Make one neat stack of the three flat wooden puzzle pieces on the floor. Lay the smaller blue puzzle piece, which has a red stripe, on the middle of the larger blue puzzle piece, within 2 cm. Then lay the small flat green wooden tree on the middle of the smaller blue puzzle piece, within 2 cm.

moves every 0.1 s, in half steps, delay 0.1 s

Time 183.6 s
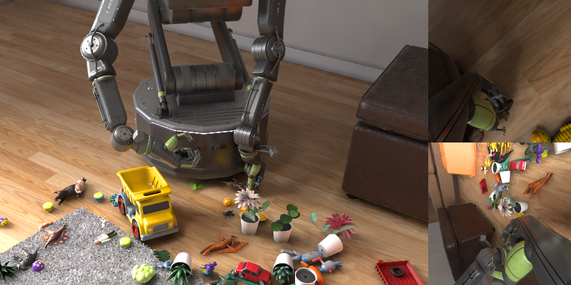C532 R493706575587482547542576450012t518528606i518566607m506544574r490540566l478539559e417649619 L542767609483595473445468423012t516468624i523442626m507441625r490457556l478459551e552657649

L516504520
L517504516502500500500
L510502510502500500500e504506511
Lt500478492i499511496
hold
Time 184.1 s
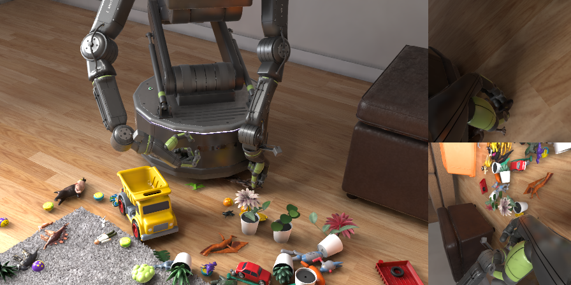C532 R493706575587482547542576450012t518528606i518566607m506544574r490540566l478539559e417649619 L546768614483595475445470422012t516468624i523442626m507441625r490457556l478459551e554658652

hold
L502500498500502500500
L505500497500504500500
L507500495500506502500
L506498493
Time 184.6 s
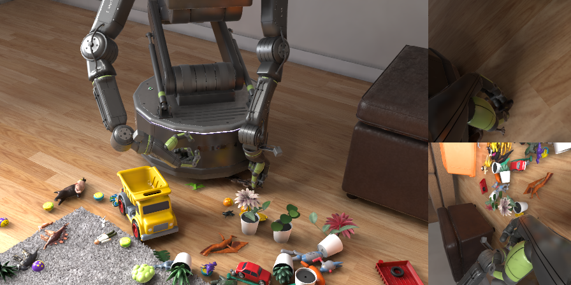C532 R493706575587482547542576450012t518528606i518566607m506544574r490540566l478539559e417649619 L546768613483595476443470423012t515468624i523442626m507441625r490457556l478459551e555658652

L504498491498502500500
L503498488
L505496489498500500500
L505496489498500500500
L507496487496500499500
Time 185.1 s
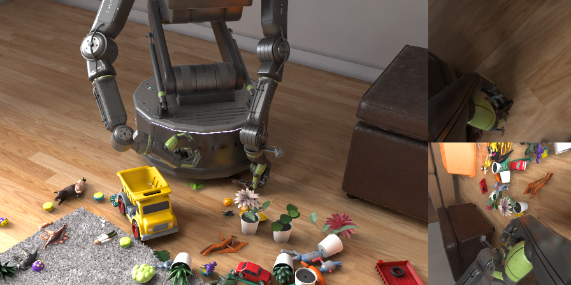C532 R493706575587482547542576450012t518528606i518566607m506544574r490540566l478539559e417649619 L547767611482595475442469425012t515468624i523442626m507440625r490457556l478459551e554658651

L505496487
R502500500 L505498489
L502498490498500500500t502479493
hold
hold
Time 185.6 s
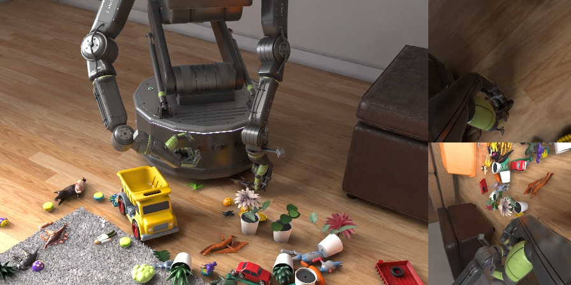C532 R494706575587482547542576450012t518528606i518566607m506544574r490540566l478539559e418649619 L549766608483595472442468425012t515468624i523442626m507440625r490457556l478459551e555657650

hold
R475502503499500504500 L495500505502502500500
R448502505498500510500e456482506 L491500512504502501500
R422504509497500514500e436472510 L493500515504502501500
R407506514496500518500 L495504513504500501500
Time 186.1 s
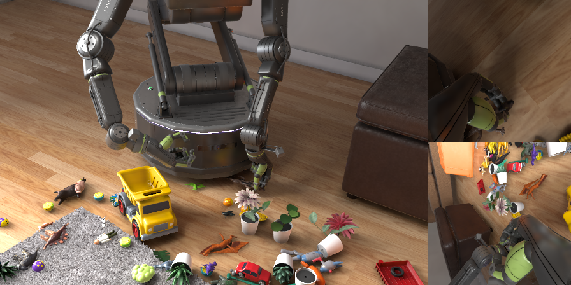C532 R486706576587487547539577449012t518528606i518566607m506544574r490540566l478539559e409646621 L547766609482595474441469425012t515468624i524442626m507440625r490457556l478459551e555658651

R401506521498500520500 L495506513
R400506525498500518500 L493506511502500502500
R402508533500500518500 L497504512
R405510538502500519500 L497504512
R408512543506500520500 L500502508
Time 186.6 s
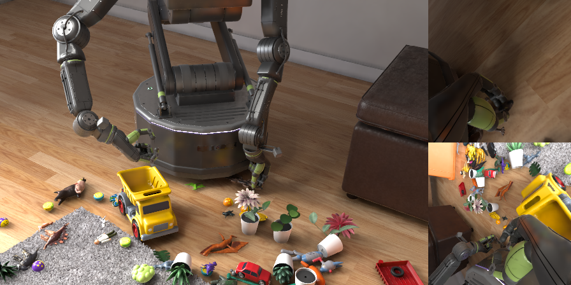C532 R458709584589504546524582448012t518528606i518566607m506544574r490540566l478539559e391636629 L546768613482595476441470425012t515468624i524442626m507440625r490457556l478459551e555659653

R411514548508500520500
R412516554508502520500e458458521 L500500500t503478492m499509496
R415518557508502520500
R415520559510502521500
R418522562512502521500
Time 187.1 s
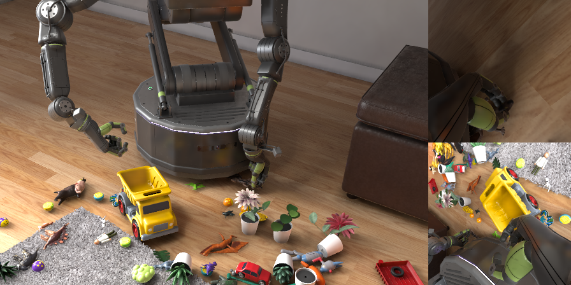C532 R434714598587518546507588454012t518528606i518566607m506544574r490540566l478539559e380625635 L546768614482595476441470425012t516468624i524442626m507440625r490457556l478459551e555659653

R422520564512502519500
R423520567512504519500
R425518569514504520500
R427516570514502520500
R429516570514502520500
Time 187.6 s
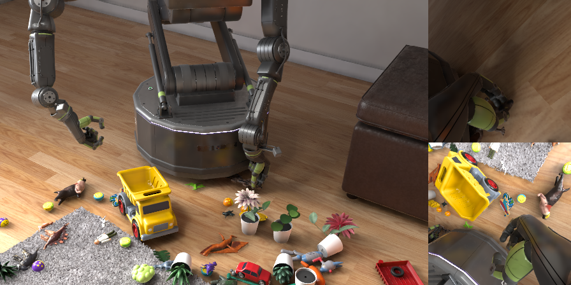C532 R412720617584528546488593465012t518528606i518566607m506544574r490540566l478539559e375618641 L546768614482595476441470425012t516468624i524442626m507440625r490457556l478459551e554659653

R430514572514502520500
R431512577514502520500
R431512577514502520500
R435510580516502518500e494488507
R437506580516502518500
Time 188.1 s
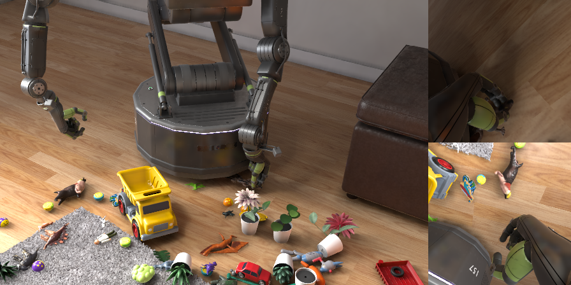C532 R392725638580536548471593478012t518528606i518566607m506544574r490540566l478539559e372613645 L546768614482595476441470425012t516468624i524442626m507440625r490457556l478459551e555659653

R439504581514502518500
R440504585514502518500
R442502585514502518500
R446498586514502518500
R449496589514502518500
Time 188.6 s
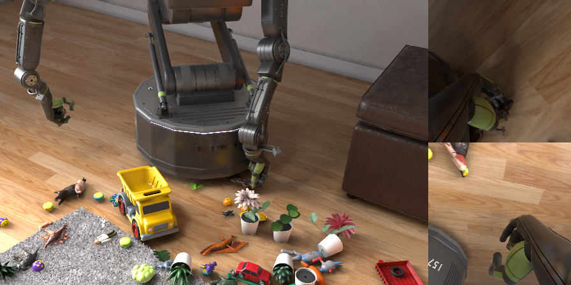C532 R375726662574542552455589492012t518528606i518566607m506544574r490540566l478539559e371612649 L546768614482595476441470425012t516468624i524442626m507440625r490457556l478459551e555659653

R451494591515502516500
R453494592515502516500
R455490592517500516500
R457486593517500516500
R460484594515502514500e502504535
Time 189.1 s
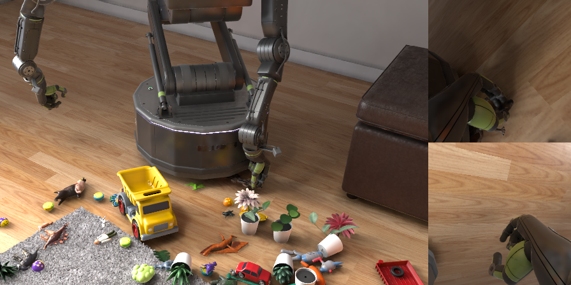C532 R361725687569545557442581505012t518528606i518566607m506544574r490540566l478539559e370613655 L546768614482595476441470425012t516468624i524442626m507440625r490457556l478459551e555659653

R464480594513502513500e501504543
R464478596515502514500e503506542
R466474595515502514500
R471472594515502514500
R471466594515500514500
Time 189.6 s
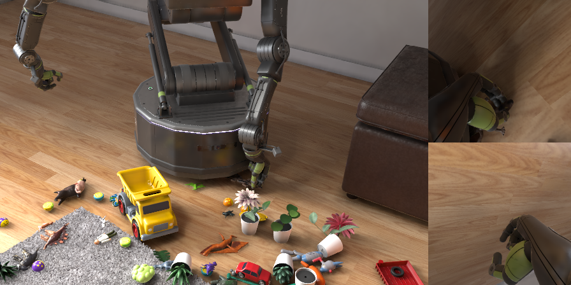C532 R351719714564545562433572518012t518528606i518566607m506544574r490540566l478539559e371613666 L546768614482595476441470425012t516468624i524442626m507440625r490457556l478459551e554659653

R475464595513500513500
R475460593513500513500
R477458591515500514500
R479458585513500513500
R482460580512500511500
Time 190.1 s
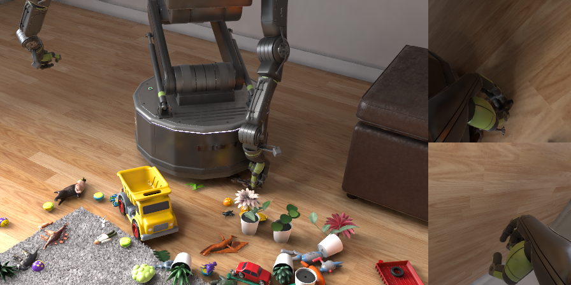C532 R344709740559543568425560527012t518528606i518566607m506544574r490540566l478539559e372613675 L546768614482595476441470425012t516468624i524442626m507440625r490457556l478459551e554659653

R484468560510500508500
R491478541507500506500
R497486522505500503500
hold
R500498498500500500500
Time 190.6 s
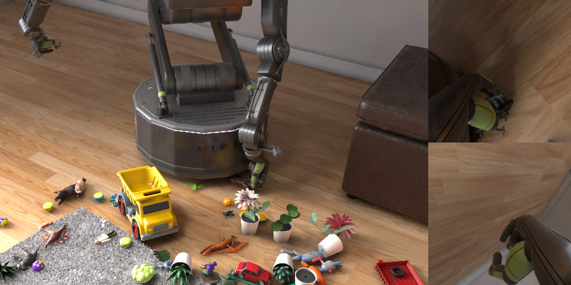C532 R341703753557542571422554532012t518528606i518566607m506544574r490540566l478539559e373613680 L546768614482595476441470425012t516468624i524442626m507440625r490457556l478459551e554659653

hold
hold
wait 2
R500494498
R501494496
hold
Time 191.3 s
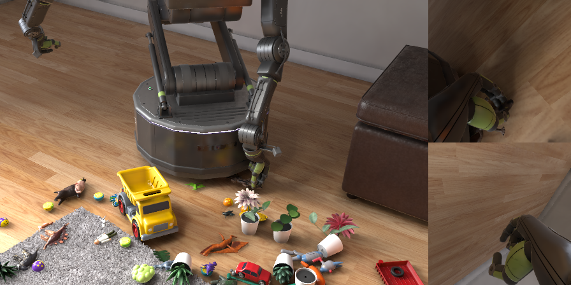C532 R341703752557542570422554531012t518528606i518566607m506544574r490540566l478539559e373613680 L546768614482595476441470425012t516468624i524442626m507440625r490457556l478459551e554659653

R502496498
hold
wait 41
L498500498498500498500
L497500495497500497500
L497500493497502497500
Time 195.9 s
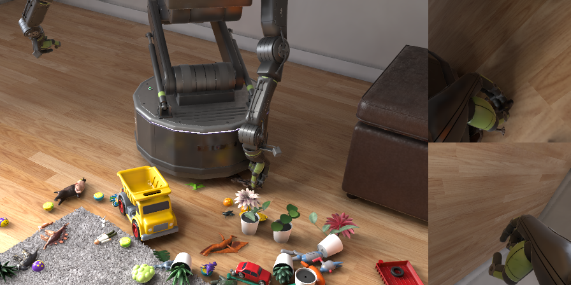C532 R341703752557542570422554531012t518528606i518566607m506544574r490540566l478539559e373613679 L546768613483595475441470425012t516468624i524442626m507440625r490457556l478459551e554659653

L499500494497502495500
L500498492
L500498492498500498500
L502498492
L502498492498500500500
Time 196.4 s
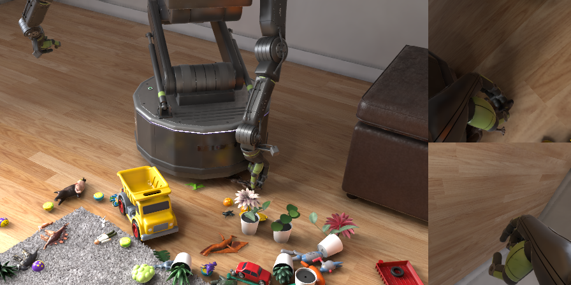C532 R341703752557542570422554531012t518528606i518566607m506544574r490540566l478539559e373613679 L545768611485595473439470426012t516468624i524442626m507440625r490457556l478459551e552658652

L504498491
L505498489498500500500
L503498488
L504498491498500500500
L504498491
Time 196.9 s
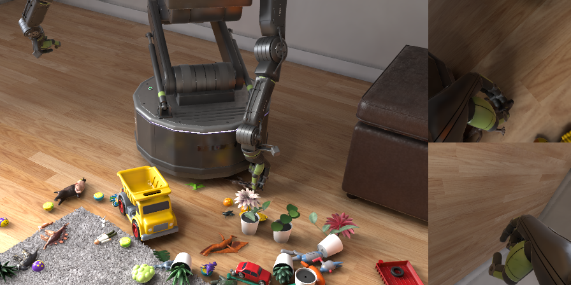C532 R341703752557542570422554531012t518528606i518566607m506544574r490540566l478539559e373613679 L546767609486595472439469427012t516468624i524442626m507441625r490457556l478459551e552658650

L504498493498500500500
hold
hold
hold
L505500497
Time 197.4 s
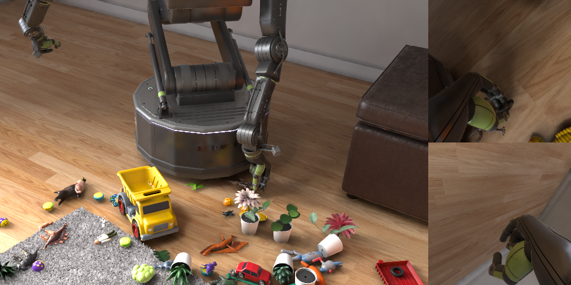C532 R341703752557542570422554531012t518528606i518566607m506544574r490540566l478539559e373613679 L547767607486594470439468427012t516468624i524442626m507441625r490457556l478459551e553657650

L510498494500498498500
L510498492
L508498494498498500500
L510498494498498500500
L512498494500498498500
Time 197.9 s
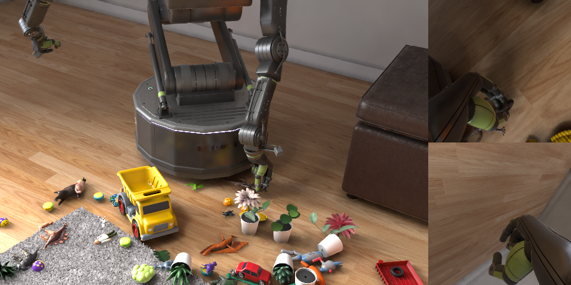C532 R341703752557542570422554531012t518528606i518566607m506544574r490540566l478539559e373613679 L550766606487594470440468426012t516468624i524442626m507441625r490457556l478459551e553657649

L510498494500496498500
L509498496
L511498496498498500500
L511498496498496500500
L509498496
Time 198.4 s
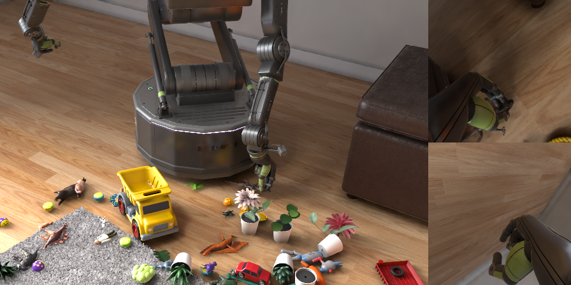C532 R341703752557542570422554531012t518528606i518566607m506544574r490540566l478539559e373613680 L552765605489594469442469425012t516468624i524442626m507441625r490457556l478459551e554657649

L509498496500498498500
L507498497
Lt501478492m499508497
hold
hold
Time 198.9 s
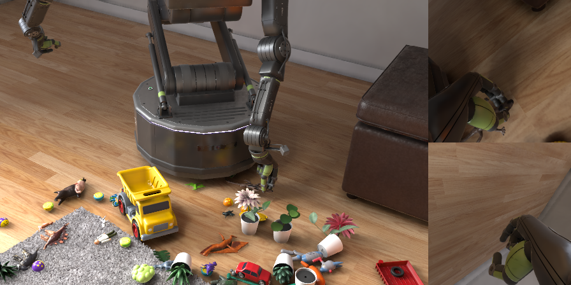C532 R341703752557542570422554531012t518528606i518566607m506544574r490540566l478539559e373613679 L554765604491595469443469424012t516468624i524442626m506440625r490457556l478459551e555657649

L498500500501500504500
L497498497504498509500
L500498498506498510500
L504498501506498510500
L517500508505494507500
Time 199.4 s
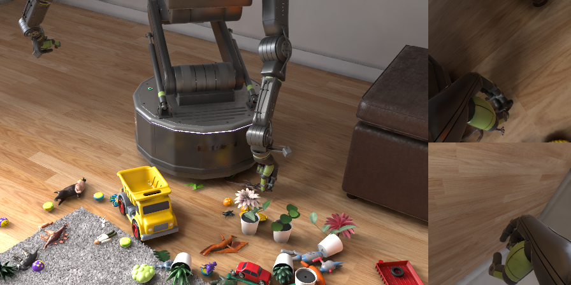C532 R341703752557542570422554531012t518528606i518566607m506544574r490540566l478539559e373613680 L553764605485595472446468422012t515468624i523442626m506440626r490457556l478459551e556656648

L528502512503492503500
L533504518504492501500
L535504518502490500500
L536504521502490500500
L540504523502488500500
